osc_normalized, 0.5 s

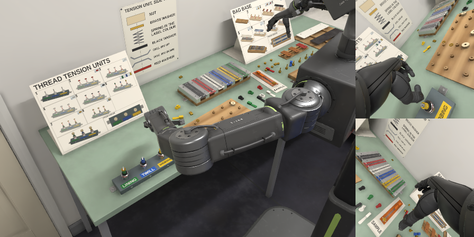R 441 -358 291, 0 0 -100, 100 0 0, 81, tips 13 -10 103, 18 89 104, 3 90 105, -11 90 102, -24 88 86. L 508 309 102, -2 -7 -100, -82 57 -2, 13, tips 15 -22 90, 15 -58 92, 5 -37 62, -8 -34 56, -18 -33 50. Base. Camera -157 873 933, 54 -53 -65, -72 -69 -4

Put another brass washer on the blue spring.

[0.001, -0.003, -0.001, 0.000, 0.000, 0.000, -1.00, 0.000, 0.000, 0.000, 0.000, 0.000, 0.000, 0.000, 0.000, 0.000, 0.000, 0.000, 0.000, 0.000, 0.000, 0.000, -0.038, -0.655, -0.213, 0.055, -0.036, -0.532, 0.67, 0.000, 0.000, 0.000, 0.000, 0.000, 0.000, 0.000, 0.000, 0.000, 0.000, 0.000, 0.000, 0.000, 0.000, 0.000, 0.000, 0.000, 0.000]
